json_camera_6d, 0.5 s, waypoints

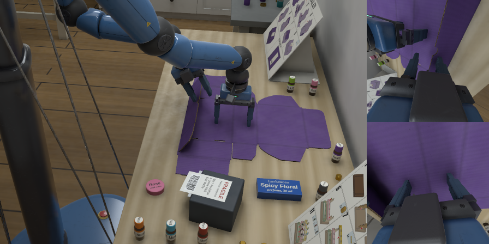R 160 -6 1448, -2 81 58, 99 9 -9, 94. L 59 -91 1458, 46 76 47, -88 31 36, 46. Base. Camera 851, 2 -81 -58
{"right": {"position": [0.160, -0.006, 1.448], "rotation": [0.120, -0.574, 0.810, 0.993, 0.087, -0.085], "gripper": 0.094}, "left": {"position": [0.059, -0.091, 1.458], "rotation": [-0.121, 0.576, -0.809, -0.881, 0.313, 0.355], "gripper": 0.046}, "base": [0.000, 0.000, 0.000]}

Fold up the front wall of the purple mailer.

{"right": {"position": [0.159, 0.003, 1.455], "rotation": [0.120, -0.573, 0.810, 0.992, 0.089, -0.084], "gripper": 0.094}, "left": {"position": [0.082, -0.063, 1.475], "rotation": [-0.122, 0.575, -0.809, -0.798, 0.429, 0.424], "gripper": 0.045}, "base": [0.000, 0.000, 0.001]}
